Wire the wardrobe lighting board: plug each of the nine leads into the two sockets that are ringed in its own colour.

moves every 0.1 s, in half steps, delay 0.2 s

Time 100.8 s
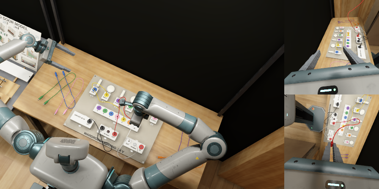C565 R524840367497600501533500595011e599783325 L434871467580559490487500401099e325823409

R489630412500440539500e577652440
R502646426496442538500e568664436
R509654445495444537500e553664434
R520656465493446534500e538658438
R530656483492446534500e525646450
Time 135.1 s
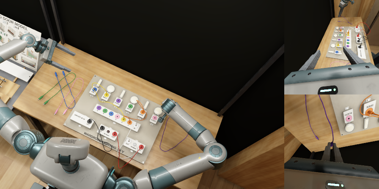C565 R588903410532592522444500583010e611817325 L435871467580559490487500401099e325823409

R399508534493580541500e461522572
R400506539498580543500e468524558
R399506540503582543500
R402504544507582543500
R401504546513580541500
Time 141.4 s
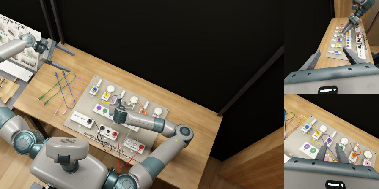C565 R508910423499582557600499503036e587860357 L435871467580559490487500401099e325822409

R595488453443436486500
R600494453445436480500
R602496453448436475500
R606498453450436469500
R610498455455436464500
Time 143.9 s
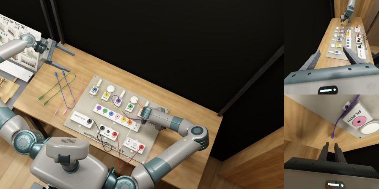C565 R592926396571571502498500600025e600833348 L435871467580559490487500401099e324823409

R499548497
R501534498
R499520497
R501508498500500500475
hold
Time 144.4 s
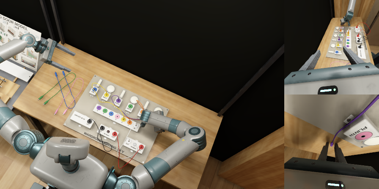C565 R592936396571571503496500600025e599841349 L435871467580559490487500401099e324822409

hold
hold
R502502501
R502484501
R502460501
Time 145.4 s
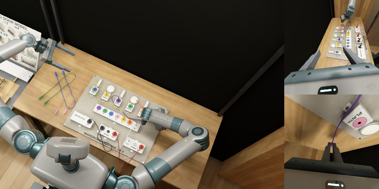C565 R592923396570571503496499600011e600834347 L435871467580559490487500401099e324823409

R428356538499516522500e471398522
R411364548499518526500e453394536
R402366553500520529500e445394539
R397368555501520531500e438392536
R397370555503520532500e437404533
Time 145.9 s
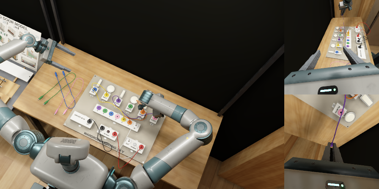C565 R579893403561580497505500600011e597813348 L435871467580559490487500401099e324823409

R397370555506520531500e440420530
R399370556506520531500e443438529
R398370557508520532500e442448531
R398370557508518532500e437452533
R397370559508518532500e426436528
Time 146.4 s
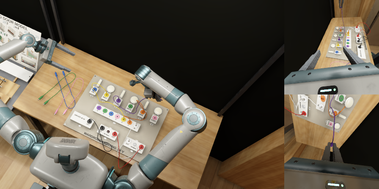C565 R558866416541591492519500598011e585794355 L435871467580559490487500401099e324823409

R395374563510520531500e419436530
R392394581511522534500e414454541
R392426601514526537500e418490556
R407486621516526538500e431532568
R424540631518526539500e444560571
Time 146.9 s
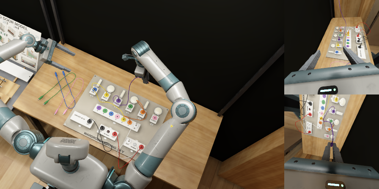C565 R536841430518598494534500594011e571782361 L435871467580559490487500401099e324823409

R443590628518524534500e465594568
R452616617518522532500
R454638598520522529500
R452648579520522529500
R445658554521522527500e528610517
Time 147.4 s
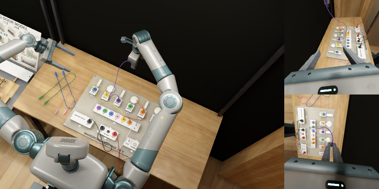C565 R521852456492600503549501587011e560793374 L435871467580559490487500401099e324823409

R440660530521522527500e540604503
R434654495523522528500e562598484
R428642461525522528500e575588470
R421614421526522529500e587564451
R419582392525522528500e587542442
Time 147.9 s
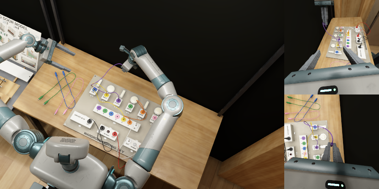C565 R509884465476595520563499578011e566814377 L435871467580559490487500401099e324823409

R420552364523520528500
R422532349522518525500
R422526345523518523500
R422528349523516523500
R426544375519516522500
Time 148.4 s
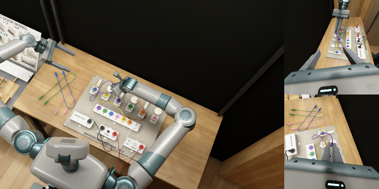C565 R493898443465584541574498567011e582822366 L435871467580559490487500401099e324823409

R432560406516514518500
R442582444514510513500
R449594471511508509500
R462590487508506506500
R473574497
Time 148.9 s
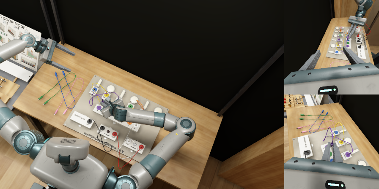C565 R479910422460573555581500559011e587844362 L435871467580559490487500401099e324823409

R486546498504502502500
hold
R499506497
hold
hold
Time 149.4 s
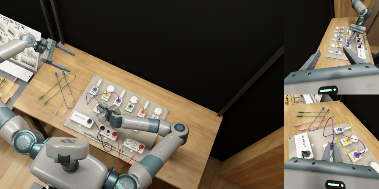C565 R474922422460571558582500557011e583862361 L435871467580559490487500401099e324823409

hold
hold
R500506500496500498500e493488510
R498516499495500496500e489488515
R498524499495500496500
R500528496
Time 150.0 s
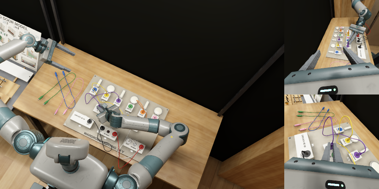C565 R474923422460571558582500557011e583862361 L435871467580559490487500401099e324823409

R502528496498500499500
R502530496
R502528496
R502520496
R502510496
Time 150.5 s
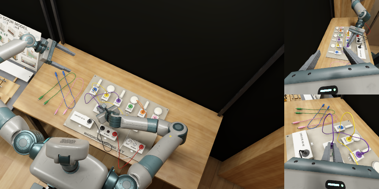C565 R474927422461572557582499557011e581863362 L435871467580559490487500401099e325823409

R501498498
R501496498
hold
hold
hold
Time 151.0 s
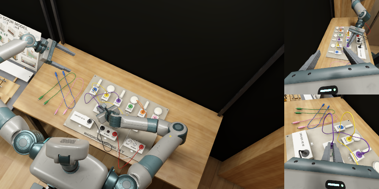C565 R474927422461573556582500557011e581863362 L435871467580559490487500401099e325823409

hold
hold
R501496498502500501516 L498508490500494509460
R502494495 L495518482501484522460
R508484486 L492534468502474540460
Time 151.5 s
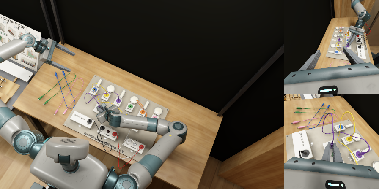C565 R474927422461573556582500557013e581862363 L435871467580559490487500401099e324823409

R516468474500500500500 L487544459501464553476
R525440463 L483552451498456563500
R531414455e537436486 L480554447494452567500
R535384461e542402488 L477556444488448571500
R536360474500498500540e541376487 L474556440483448573500e580446566
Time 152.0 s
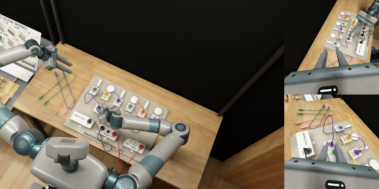C565 R476921418461573556582500557027e584860361 L432879460558581505509499400036e323820407

R559356485502496501540e560368459 L471554437478446574500e600452580
R590368490503492503540e584372415 L471554432473446571500e618452583
R623388489505488504533 L473550427467446569500e627456583
R644404487506486505500 L477548420462446566500e631480580
R653412487506484505500 L480546417454448563500e624506575
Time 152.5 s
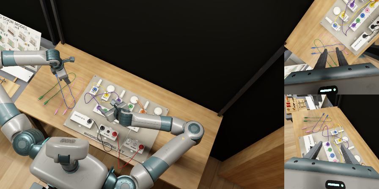C565 R488894414459572556581500559096e595837354 L427891448509599504545500411036e338809419

R654416488506486507500 L481552415450448559500
R651418491506486507500 L482562413446448553500
R649420490506486507500 L485574410446448548500e585578551
R647420489506486505500 L488590409449454541500e563606541
R648420487506484505500 L492606415453460532500e553612533
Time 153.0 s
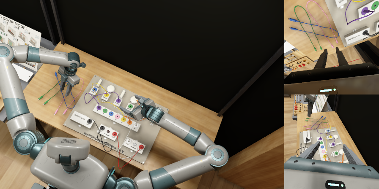C565 R520877412451568554574500567100e613818320 L423903431472590467575500434036e362809433

R648420487506484505500 L493604431466472522500e539600522
R651420486506484507500e507518444 L496588450479482513500e529574513
R651418486506484507500e508524449 L496558470e516546507
R649418485506484507500e505522465 L497530483496496500500
R644422485506486505500e502512481
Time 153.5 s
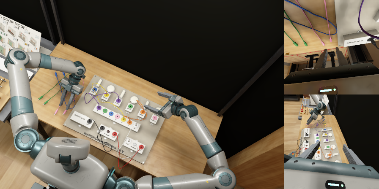C565 R551861410443564551567500575100e618819296 L421922416467571438588501453036e373828440

R639426487506486505500
R616436490505488504500
R587452491503490503500
R551470494
R523484497
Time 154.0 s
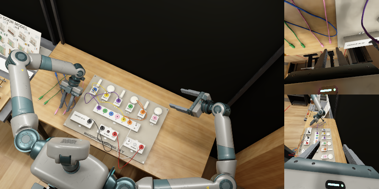C565 R580846407435559548559500581100e619821291 L421925415468570437589500454036e373831440

hold
hold
hold
hold
hold
R496500498 L498500499
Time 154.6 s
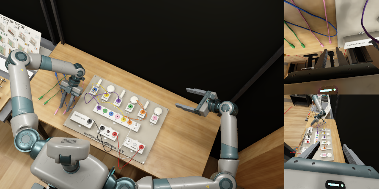C565 R585843407434559547558500582100e618821292 L421925415468570437589500454036e373831440

R494500499 L497500501
hold
L496500500
hold
hold
L498498499
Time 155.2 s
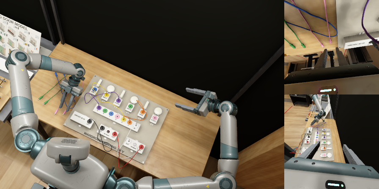C565 R585843407434559547558500582100e618821293 L421925416468570437589500454036e373831440

L498498499500500500489
L498510499502502501500
L498530499502504501500
L499548497
L499556497500506500500e516550503
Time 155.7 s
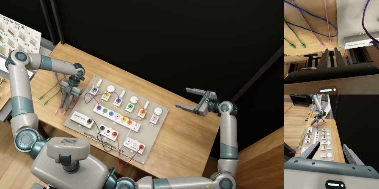C565 R585843407434559547558500582100e618821293 L421926416467571437589500454025e373831440

L499552497e511552500
L498540499
L498526499
hold
hold
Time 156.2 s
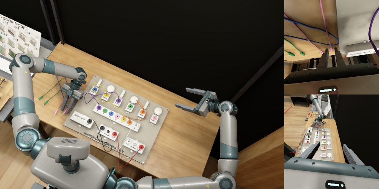C565 R585844407434559546558500582100e618821293 L421936416465570438587500451025e376840440

hold
hold
L498504499503500499475
hold
hold
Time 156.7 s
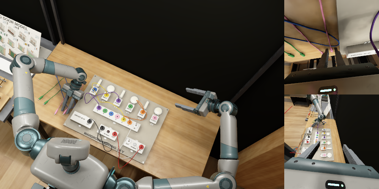C565 R585844407434559547558500582100e618821293 L421936416465570438587500451023e376841440

hold
L496500498500500500500
L496482498
L496456498
L496412498
L497378501
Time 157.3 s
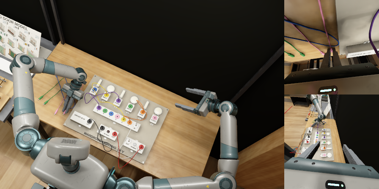C565 R585844407434559546558500582100e618821293 L421935416465571438587500451010e376840440

L495352511503502499500e469416491
L490342526506504496500e464412486
L483340547511508494500e462406481
L480344565515512491500e466410478
L474350578518514488500
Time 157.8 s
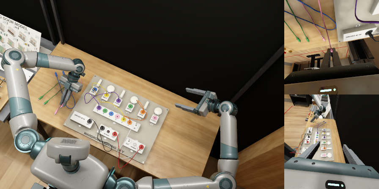C565 R585843407434559547558500582100e618821292 L420909418466573441587500450010e369827439

L474350583519516487500
L476348579521516487500
L480346570521518487500e483414470
L481340557521518487500e488400464
L487336544519516487500e491386457
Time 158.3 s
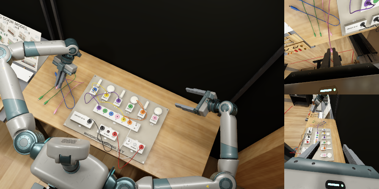C565 R585843407434559546558500582100e618821293 L416878434468583455581500442010e360810433

L491332531520516485500e493392453
L494330519518514484500e495392447
L494330513517514486500e499404449
L494328508515514485500e504408447
L496328509515514485500e511400441
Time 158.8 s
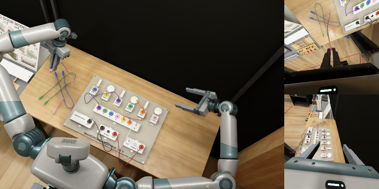C565 R585844407434559546558500582100e618821293 L414844443473592470574500433010e356789424

L498330510515516485500e518390429
L501332518518516484500e529386425
L507342529519516482500e541400433
L514370552520516480500e550430461
L523408576517516481500e555462494
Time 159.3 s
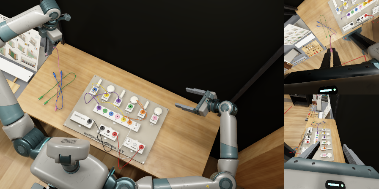C565 R585843407434559546557500582100e618821293 L414810446482597483567500425010e358768410

L530454594514514482500e557490523
L536490606514512484500e557508539
L538520607513512486500e550520544
L537538600513510486500e541528547
L538556587511510485500e526536544
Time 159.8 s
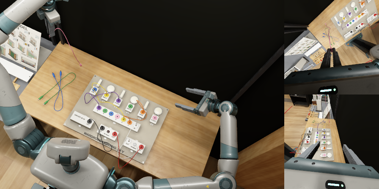C565 R585844407434559547558500582100e618821293 L420795462494600495559499419010e368759408

L538574576512512483500e507544543
L539602559513514482500e479554537
L539626541513514480500e454562530
L535648515514514478500
L535658491512514477500e414596525
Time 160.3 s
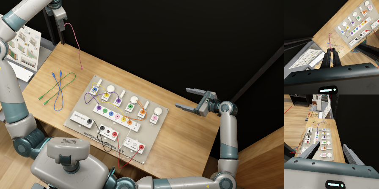C565 R585844407434559547558500582100e618821293 L428809479504600503551500414010e372766416

L540660470511514476500e415600524
L551658455511516476500e426594518
L565648442509516475500e446578513
L581636431509516475500e464566512
L595620420508514477500e486552518
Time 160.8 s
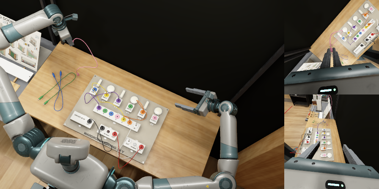C565 R585843407434559546558500582100e618821293 L437841477520598510542501409010e356783420

L607606412508514477500e504540521
L614596406508514477500e521532527
L617592403506514476500e536526531
L618590402506514476500e549526537
L618590402506516476500e562526543
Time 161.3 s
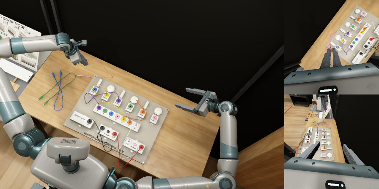C565 R585844407434559546558500582100e618821293 L457865461535593514533501406010e353793423

L618590402506516476500e576530547
L618590402503516477500
L619590400503514477500
L619590400503514477500
L617590399504514476500
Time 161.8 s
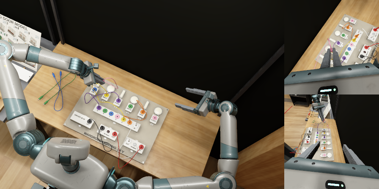C565 R585844407434559546558500582100e618821293 L482884442550585513523501403010e365798431

L610590396502514475500
L588592390502514475500
L557594387502514475500
L515594402503510479500e511660505
L484592423500508485500e484636493
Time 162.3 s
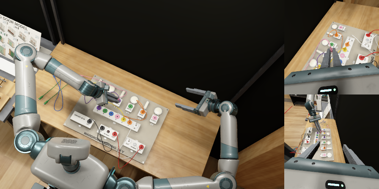C565 R585844407434559546558500582100e618821293 L504903421564576509513500401010e384819442

L474582451500504491500e477604488
L478568475e483572488
L490544489
hold
hold
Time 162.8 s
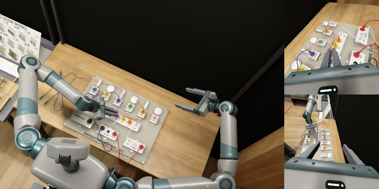C565 R585843407434559547558500582100e618821293 L502921409570571506509500400010e383846442

hold
hold
L497478501
L498454504
L501418507
L503396508e500406509
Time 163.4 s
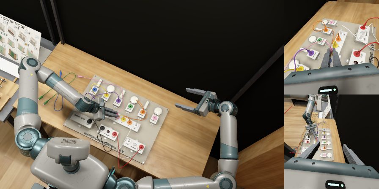C565 R585844407434559547558500582100e618821293 L502922409570571506509500400010e383848441

L502398505e504406506
L500416504e504418502
L499448502
L499472502
hold
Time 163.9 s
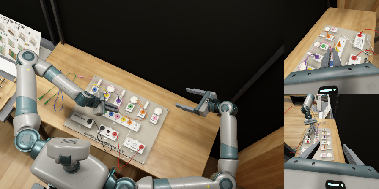C565 R585844407434559547558500582100e618821293 L503904410570571506509500400010e383832442

hold
hold
hold
L489510484
L484524471
